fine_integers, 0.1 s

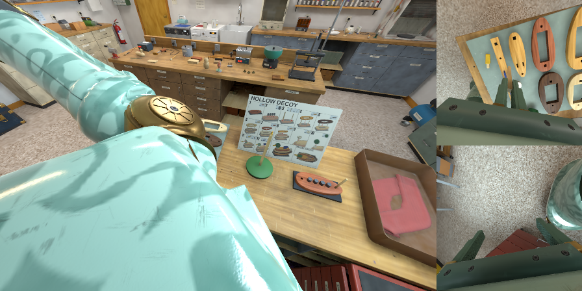R 16 -340 734, -37 -26 -89, 9 94 -31, 110. L -70 672 1028, 0 0 -100, 91 42 0, 9. Base. Head 69 48. Camera 61 73 1484, 24 62 -75, 93 -36 0
1552,-34032,73444,-2127,-27398,4191,11000,-7018,67205,102840,-16971,-26405,57,891,0,0,0,12070,8455

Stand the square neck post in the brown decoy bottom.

1564,-34030,73448,-2128,-27397,4184,11000,-1761,65392,103602,-20868,-23484,23,0,-9,7,0,12064,8456
